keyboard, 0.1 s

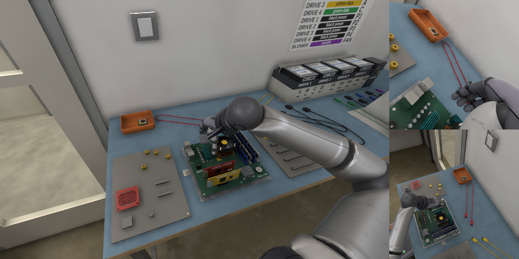R 40 385 371, -8 100 0, -36 -2 93, 70, tips 13 -2 104, 17 80 105, 3 80 105, -10 80 102. Base. Head -30 42. Camera 476, 0 67 74, 100 0 0

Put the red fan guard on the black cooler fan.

> a20 s11
